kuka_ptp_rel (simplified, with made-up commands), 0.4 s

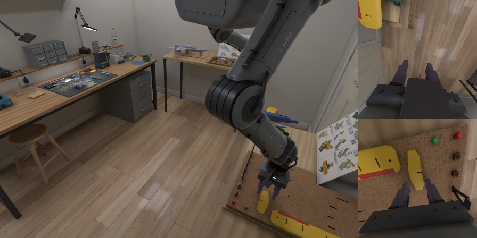R joints -45 6 2 96 -9 -51 -22, 84 -283 880, 0 0 -100, -51 86 0, 43. L joints 38 14 -21 36 -51 -59 -92, 565 274 991, 0 0 -100, -53 85 0, 48. Torso joints 757. Base. Camera -459 -547 1534, 41 73 -55, 87 -48 1

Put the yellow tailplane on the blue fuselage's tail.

R: PTP_REL {A1 1.54, A2 0.26, A3 -0.60, A4 -3.16, A5 0.48, A6 1.62, A7 -0.49}
